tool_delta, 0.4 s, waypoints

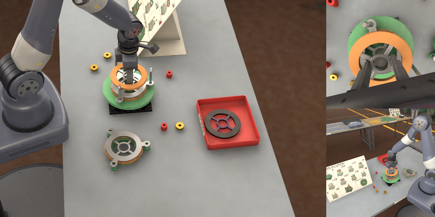R -50 1358 1275, 1 100 0, 15 0 -99, 42. Base. Camera 2277, 4 77 64, 100 -5 0

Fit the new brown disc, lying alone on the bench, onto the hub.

R500500510500500501490 B501499500
